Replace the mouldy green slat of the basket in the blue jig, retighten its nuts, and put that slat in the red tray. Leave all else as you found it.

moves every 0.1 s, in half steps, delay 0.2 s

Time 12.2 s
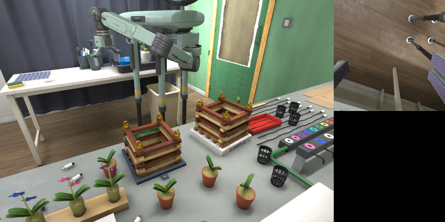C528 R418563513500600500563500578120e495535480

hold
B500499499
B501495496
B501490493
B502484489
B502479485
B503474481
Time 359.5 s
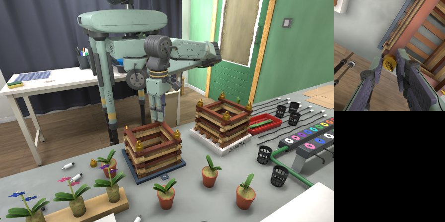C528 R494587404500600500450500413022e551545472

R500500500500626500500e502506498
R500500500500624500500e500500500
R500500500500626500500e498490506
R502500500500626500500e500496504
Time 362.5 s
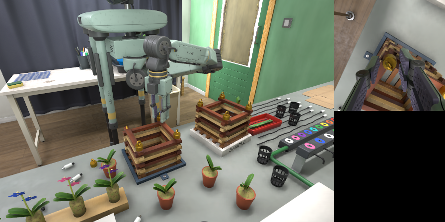C528 R494587404500600500585500447032e552552468

R500500500500380502500e479432538
R500500498500378502500e482448527
R502498498500378500500e487468517
R500500500500378500500e496492504
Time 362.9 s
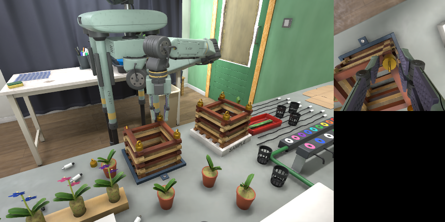C528 R494587404500600500599500517032e549540474

R500500500500380500500e504510498
R500500500500380500500e506510498
R500500500500382500500e498496502
R500500500500380500500e498496502
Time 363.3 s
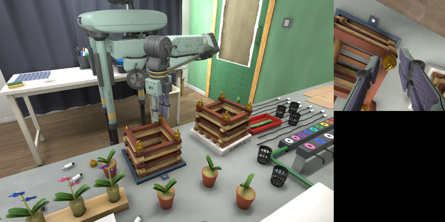C528 R494587404500600500552500586032e548537476

R500500500500376500500e500502500
R502500500500380500500e498498502
R500500500500380500500e498496502
R500500502500382500500e500500500
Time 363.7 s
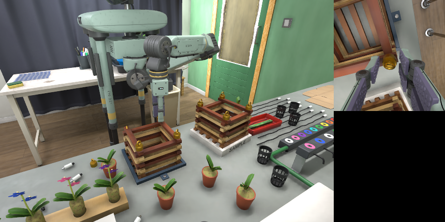C528 R494587404500600500471500596032e548537476

R500500500500380500500e504508496
R502500500500380500500e500502500
R500500500500380500500e500500500
R500500502500378500500e500500500
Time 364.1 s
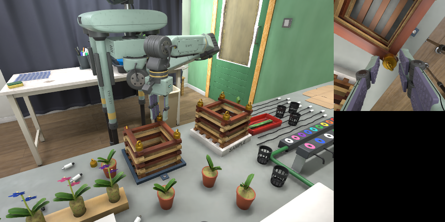C528 R494587404500600500414500551032e548537476

R500500502500378500500e498498500
R500500500500378500500e496494502
R500500500500386500480e500502498
R500500500500428500500e504510494
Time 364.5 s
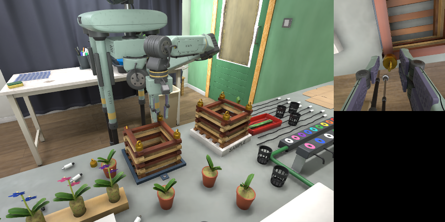C528 R494587404500600500409500459032e548537476

hold
hold
R500500500500500500500
hold
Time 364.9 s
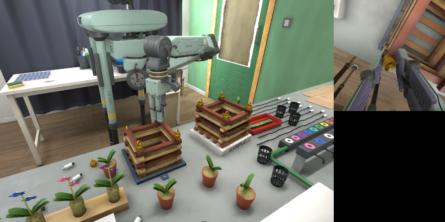C528 R494587404500600500443500418023e548538476

hold
hold
R500500500500508500500
R500500500500546500500
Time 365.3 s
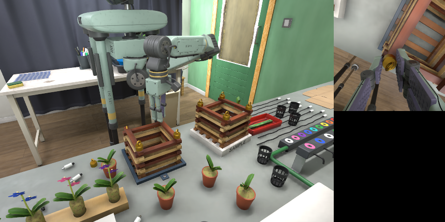C528 R494587404500600500443500418022e548537476

R500500500500588500500
R500500500500614500500e516548477
R500500500500618500500e507524487
R500500500500618500500e502506496
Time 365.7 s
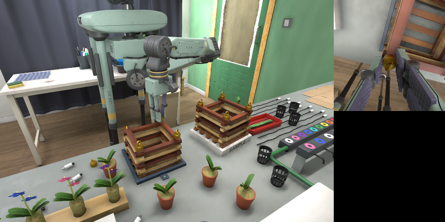C528 R494587404500600500421500439022e550542474

R500500500500618500500e500500500
R500500500500618500500e500500498
R500500500500618500500e500500500
R502500500500620500500e500500500
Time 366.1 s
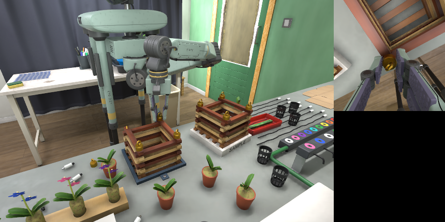C528 R494587404500600500401500517022e551545472

R502500500500620500500e500502500
R502500500500618500500e500500500
R502500500500620500500e500500500
R502500500500620500500e500502498
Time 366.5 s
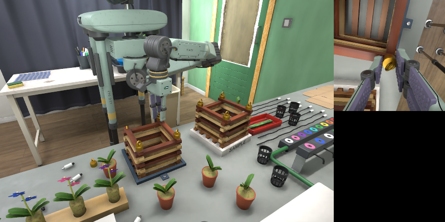C528 R494587404500600500446500584022e551546472

R502500500500616500500e500500500
R502500500500620500500e498492504
R502500500498620500500e500502500
R502500500498618500500e500504498
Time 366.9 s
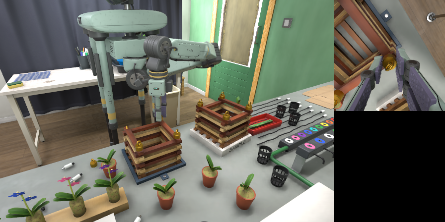C528 R494587404500600500526500597022e551546471

R500500500498620500500e498498500
R500500500498618500500e500502500
R500500500500616500500e500502496
R500500500500590500500
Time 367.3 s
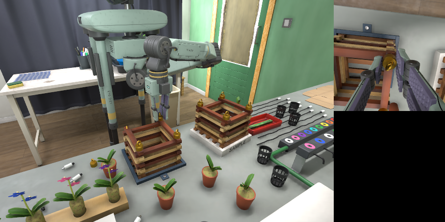C528 R494587404500600500589500546022e551546472

R502500500500564500500e503516492
R502500498498534500500
hold
R500500500500504498500
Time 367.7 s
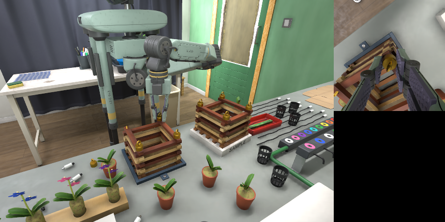C528 R494588404499600500599501484022e552548471

hold
hold
R500500500500500500514
hold
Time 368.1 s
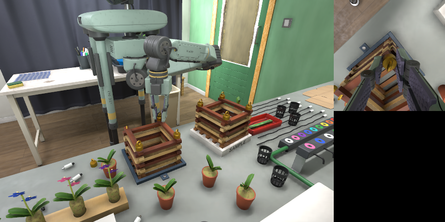C528 R494588404500600500598500479022e552548470

hold
hold
hold
hold
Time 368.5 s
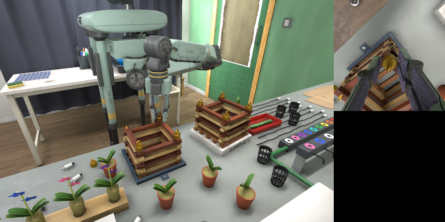C528 R494588404500600500598500479033e552548470

R500496500500498500500
R500482500500486500500
R500466500500470500500
R500454500500450500500
